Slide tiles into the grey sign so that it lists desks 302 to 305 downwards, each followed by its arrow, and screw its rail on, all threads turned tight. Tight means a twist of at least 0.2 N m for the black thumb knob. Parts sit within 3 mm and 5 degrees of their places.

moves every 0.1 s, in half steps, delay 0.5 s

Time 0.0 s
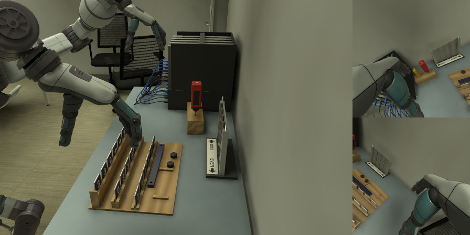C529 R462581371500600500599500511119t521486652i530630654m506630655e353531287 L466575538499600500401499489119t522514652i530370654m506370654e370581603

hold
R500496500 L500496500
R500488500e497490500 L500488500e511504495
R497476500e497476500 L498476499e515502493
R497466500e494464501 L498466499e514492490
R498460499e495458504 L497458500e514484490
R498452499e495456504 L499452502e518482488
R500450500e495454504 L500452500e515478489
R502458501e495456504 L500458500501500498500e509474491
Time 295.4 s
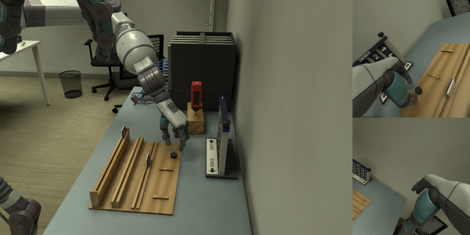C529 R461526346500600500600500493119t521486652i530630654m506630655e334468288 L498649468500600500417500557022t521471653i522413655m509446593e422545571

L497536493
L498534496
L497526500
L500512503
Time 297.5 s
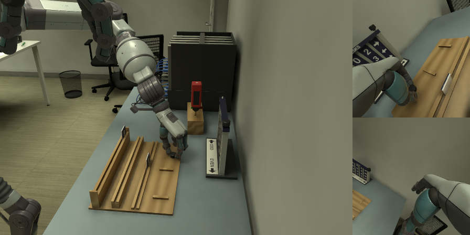C529 R461526346500600500600500493119t521486652i530630654m506630655e334468288 L498658467500600500417500556010t521464653i524423655m509446590e423551569

L501500498
Lm500500496
hold
Lm500499498
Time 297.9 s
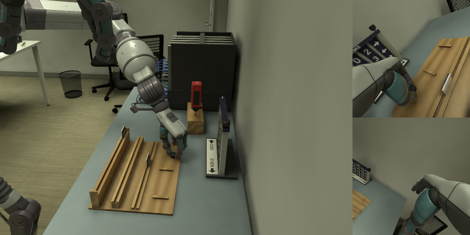C529 R461526346500600500600500493119t521486652i530630654m506630655e334468288 L498658467500600500417500556010t521464653i523423655m509446585e423551569

hold
hold
L500490500e502488501
L502478501e500482503
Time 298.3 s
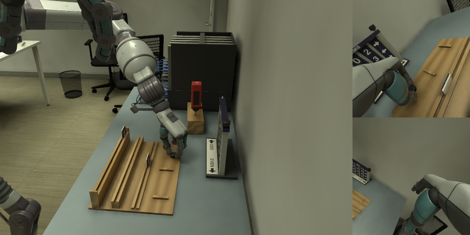C529 R461526346500600500600500493119t521486652i530630654m506630655e334468288 L498658467500600500417500556010t521464653i523423655m509446581e423551569

L503462502e498474506
L507446505e496466509
L521428512e496454509
L537416521e496444509
L550412530e494442508
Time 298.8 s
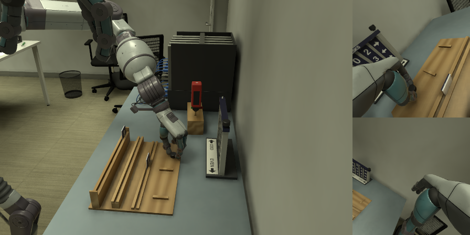C529 R461526346500600500600500493119t521486652i530630654m506630655e334468288 L498658467500600500417500556010t521464653i523423655m509445579e423550569

L554414535e498446503
L560412537e495450504
L560414537e496460502
L562412536e498466499
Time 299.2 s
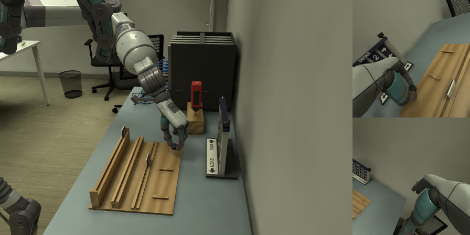C529 R461526346500600500600500493119t521486652i530630654m506630655e334468288 L501644469500600500417500556010t521464653i523423655m509445579e422540571

L561418538e500470497
L564418540e501474496
L568424543e507484490
L574438547e514492483
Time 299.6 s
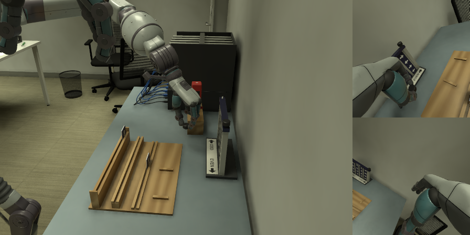C529 R461526346500600500600500493119t521486652i530630654m506630655e334468288 L513626476500600500418500557010t521464653i523423655m509445579e421530572

L579454548e518498478
L572486543
L560512537
L536530523
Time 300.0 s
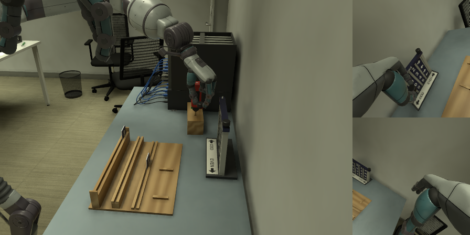C529 R461526346500600500600500493119t521486652i530630654m506630655e334468288 L526607484500600500418500557010t521464653i523423655m509445579e421525571

L515526510
L502518504
L500506500
L498502499501500498500t502490498m500499499
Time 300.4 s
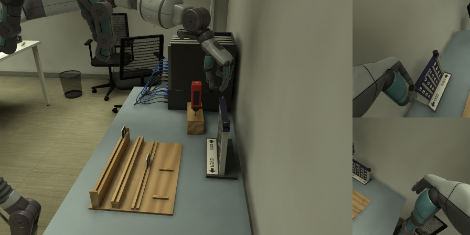C529 R461526346500600500600500493119t521486652i530630654m506630655e334468288 L542600494499600499418500557010t521464653i523423655m509445579e426527566

hold
hold
hold
L500504500
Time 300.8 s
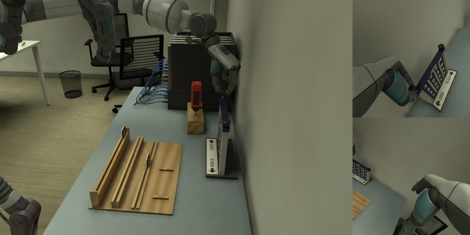C529 R461526346500600500600500493119t521486652i530630654m506630655e334468288 L545605497499600500418500557010t521464653i523423655m509445579e427530566

L500506500
L500508500
L503506500
L501506498
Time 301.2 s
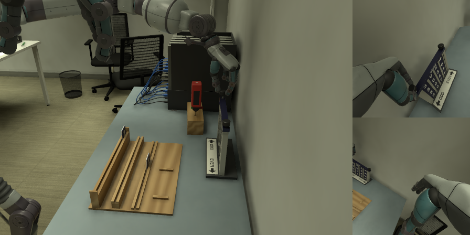C529 R461526346500600500600500493119t521486652i530630654m506630655e334468288 L545605496500600500418500557010t522463653i523422655m509444578e427530566

L500506500
L499508502
L500510500
L500506500
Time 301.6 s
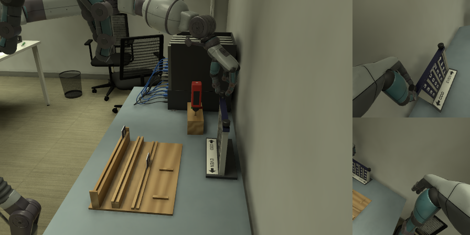C529 R461526346500600500600500493119t521486652i530630654m506630655e334468288 L545607496500600500418500557010t522463653i523422655m509444578e427530565

L500508500
hold
hold
Lt501493499i501506499
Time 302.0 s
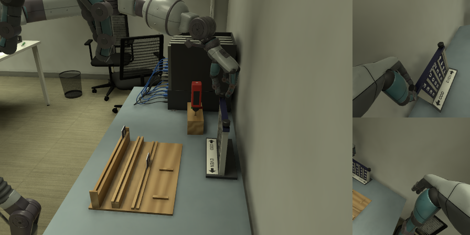C529 R461526346500600500600500493119t521486652i530630654m506630655e334468288 L545608496500600500418500557010t522463653i523423655m509444578e427531565

Lt500498500i500502500
Lt500501500i500499500
hold
Lt500501500
Lt500501500i500499500
L500500500t500503500i499497500
Lt500507500i499492500m500501504
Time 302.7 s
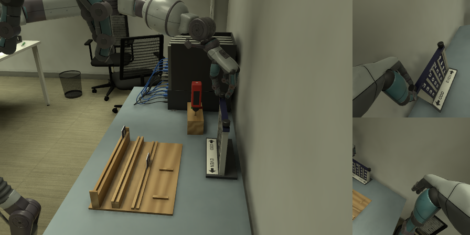C529 R460526346500600500600500493119t521486652i530630654m506630655e334468288 L545608496500600500418500557011t521464653i523422655m509444578e427531565

Lm500502509
Lt500503500m500502509
Lm500501509
Lm499500506
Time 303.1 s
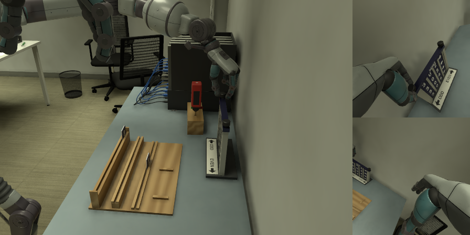C529 R461526346500600500600500493119t521486652i530630654m506630655e334468288 L545609496500600500418500557014t521466653i523421655m509444578e427532565

Lm500500503
Lm500499502
L500498500
L500492500
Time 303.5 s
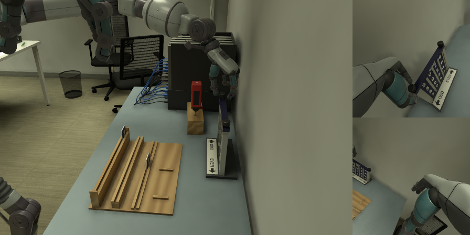C529 R461526346500600500600500493119t521486652i530630654m506630655e334468288 L545609496500600500418500557022t521472653i522413655m509446586e427532565

L500486500m500500501e501486498
L500474500
L497464500
L484466501
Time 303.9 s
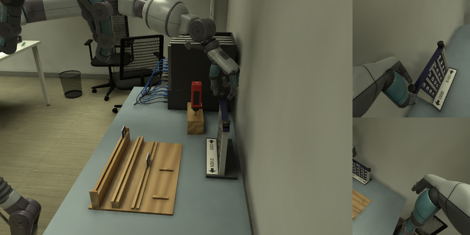C529 R461526346500600500600500493119t521486652i530630654m506630655e334468288 L545609496500600500418500557022t521471653i522413655m509446592e427532565

L472476502
L473488503
L483492503
L492496501
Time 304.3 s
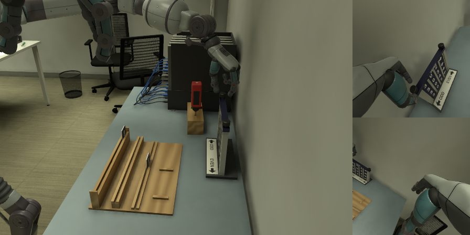C529 R461526346500600500600500493119t521486652i530630654m506630655e334468288 L545604496500600500418500557022t521471653i522413655m509446593e426529566

hold
hold
hold
hold
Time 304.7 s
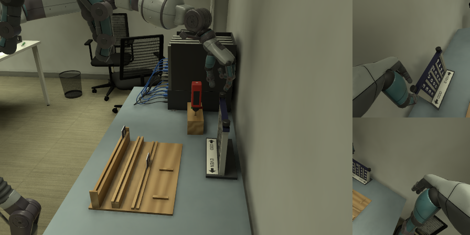C529 R460526346500600500600500494119t521486652i530630654m506630655e334468288 L540600497500600500418500557022t521471653i522413655m509446593e424527569

Lt500504501i500494501m499500505
Lt500517502i500481502m499498523
Lt500530501i502472501m497473550
Lt500534498i503468498m496434554
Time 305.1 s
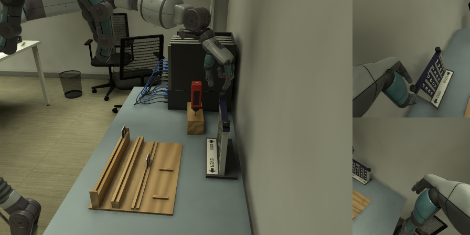C529 R461526346500600500600500493119t521486652i530630654m506630655e334468288 L540600497500600500418500557022t521471653i522413655m509446593e423526570

Lt500526497i507475496m498436536
Lt500515497i506486497m500456511
Lm501479500
Lm501488500
hold
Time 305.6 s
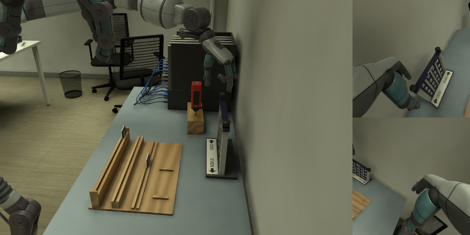C529 R461526346500600500600500493119t521486652i530630654m506630655e334468288 L540600497500600500418500557061t521493655i523390657m506434632e423526570

hold
R505506506t500501500i500499500m500499500 L503500500t500495501i500499500m500501500
R509510511t500504501i500496501m500496500 Lt500492501i500503500m500504500
R508508510t500507501i500493501m500492500 L503502500t500489501i500507500m500508500
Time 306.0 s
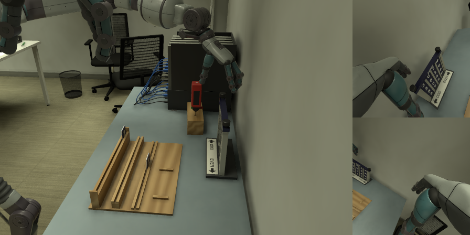C529 R461526346500600500600500493119t521486652i530630654m506630655e334468288 L540600497500600500418500557119t521513652i530373654m506374654e423526570

Rt500509501i500491501m500490500 Lt500489500i500510500m500510500
Rt500510500i500490500m500489500 Lt500489500i500510500m500511500
Rt500511500i500490500m500489500 Lt500489500i500510500m500511500
Rt500511500i500490500m500489500 L500498500t500489500i500510500m500511500
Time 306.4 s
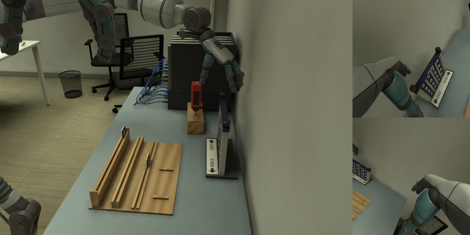C529 R462527347500600500600500493119t521488652i530628654m506629654e336467289 L540600497500600500418500557117t521509653i530373655m506371655e423526570

Rt500511500i500490500m500489500 Lt500489500i500511500m500511500
Rt500511500i500489500m500489500 Lt500489500i500511500m500511500
Rt500511500i500490500m500489500 Lt500489500i500511500m500511500
Rt500511500i500489500m500489500 Lt500491500i500511500m500511500
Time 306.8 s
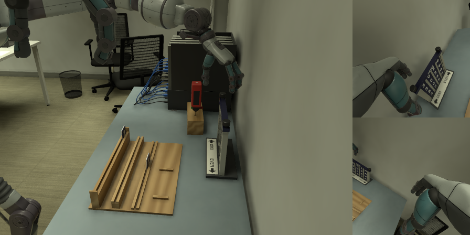C529 R462527347500600500600500493095t522500653i530615655m506616654e336467290 L540600497500600500418500557090t521495653i530387655m506384655e423526569

Rt500510500i500489500m500489500 Lt500492500i500511500m500511500
Rt500509500i500489500m500489500 Lt500492500i500511500m500511500
Rt500509500i500494500m500494500 Lt500493500i500505500m500505500
Rt500508500i500494500m500495500 Lt500498500i500504500m500505500
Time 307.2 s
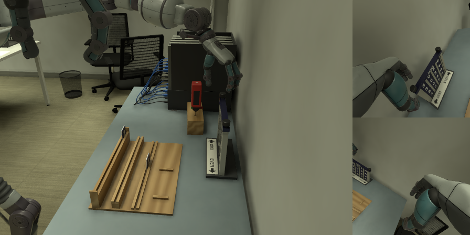C529 R462527347500600500600500493072t522512653i530604655m506604654e336467289 L540600497500600500418500557066t521483653i529399655m506396655e423526569

Rt500501500m500498500 Lt500498500m500504500
Rt501510498i500489498m500494499 Li500503500m500502500
Rt500501500i500498500m500498500 Lt500495499i500505499m500502499
Rt500504499i500497499 Lt500501500i500501500m499501500
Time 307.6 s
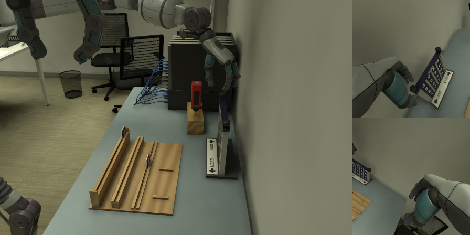C529 R462527347500600500600500493046t522524653i530590655m506590655e336467289 L540600497500600500418500557042t521473653i529412655m506410655e423526569

R500500497t499498501i500504501 Lt500499500i500499500
R499500494
R499500492501502498500
R498500486501504498500i500501500
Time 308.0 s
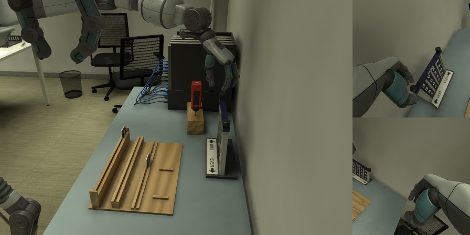C529 R462527347500600500600500493030t522533652i530581654m506585654e336467289 L540600497500600500418500557035t521470653i529416655m506414654e423526569

R495498482503504500500
R495498479503504500500e486506495
R494498477503504500500e483506496
R494498474501506498500e481510492
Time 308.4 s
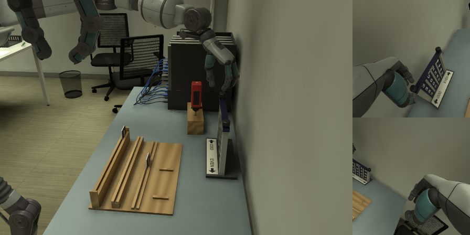C529 R462527346501600500600499493034t521531653i530585655m506585654e335468289 L540600497500600500418500557034t521469653i529415655m505415655e423526569

R493500471502506497500e481514489
R493500468504506498500e478516489
R491502464504508498500e476518488
R490504461504508498500e476522486
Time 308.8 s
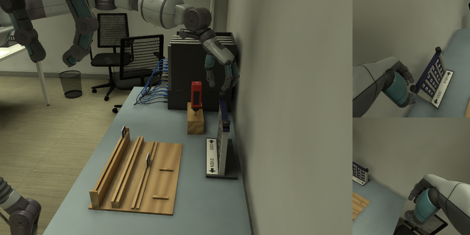C529 R461527342501600502599499490034t521531653i530585655m506585654e333470287 L540600497500600500418500557034t521469653i529415655m505415655e423527569

R490502461505508496500e473522486
R489506460506508499500e476526486
R489508460506508499500e476528486
R489508460507508497500e474532484
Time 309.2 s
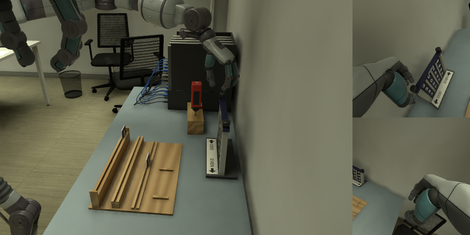C529 R459527335503600505599498485034t521531653i530585655m506585654e328474285 L540600497500600500418500557034t521469653i529415655m505415655e423527569

R489510460507508497500e473534483
R489514460508508499500e475536483
R490516461508508499500e478538482
R492518463510508497500e478542482
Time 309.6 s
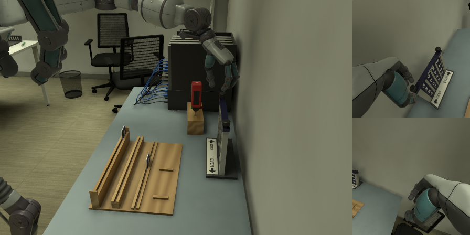C529 R457528328505600508598497480034t521531653i530585655m506585654e324478282 L540600497500600500418500557034t521469653i529415655m505415655e423527569

R493522465510508497500
R493524468510508500500
R492526473510506500500
R494528477510506500500e490552483
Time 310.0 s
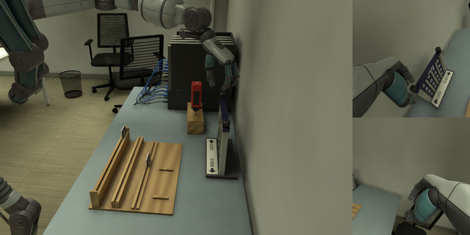C529 R455530320507599514596497474034t521531653i530585655m506585654e318485278 L540600497500600500418500557034t521469653i529415655m505415655e423527569

R498532482511504498500e497558483
R502534484511504498500e499556484
R505534489510504500500e503556485
R508534496510502500500e509554487
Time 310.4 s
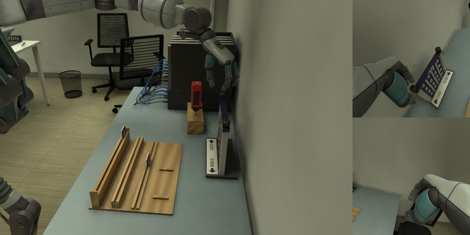C529 R453536312510597522595498467034t521531653i530585655m506585654e313497274 L540600497500600500418500557034t521469653i529415655m505415655e423527569

R510538502510500500500e511556488
R513536506510500500500e515556489
R516536511510498500500e524556490
R519534518510498500500e526554491
